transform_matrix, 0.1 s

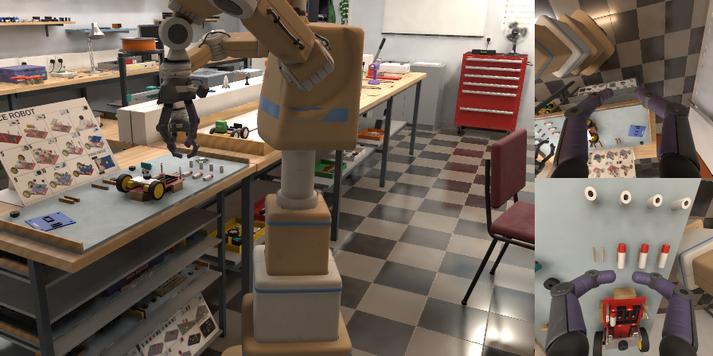R 367 -339 75, -12 7 -99, -86 49 13, 21, tips 0 -19 130, 0 18 131. L 308 307 301, 0 -1 -100, 63 78 0, 31, tips 0 24 146, 0 -23 147. Base. Camera 182 1412 588, -6 -95 -32, -100 6 2
right matrix: -0.494 -0.861 -0.116 0.367 -0.869 0.490 0.067 -0.339 -0.001 0.134 -0.991 0.075; gripper: 0.021; thumb: 0.000 -0.019 0.130; index: 0.000 0.018 0.131
left matrix: -0.780 0.626 0.000 0.308 0.626 0.780 -0.005 0.307 -0.003 -0.004 -1.000 0.301; gripper: 0.031; thumb: 0.000 0.024 0.146; index: 0.000 -0.023 0.147
base: 0.000 0.000 0.000

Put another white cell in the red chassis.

right matrix: -0.490 -0.863 -0.120 0.363 -0.872 0.485 0.070 -0.342 -0.002 0.139 -0.990 0.067; gripper: 0.020; index: 0.000 0.019 0.130
left matrix: -0.780 0.626 0.000 0.308 0.626 0.780 -0.007 0.307 -0.004 -0.005 -1.000 0.301; index: 0.000 -0.024 0.147
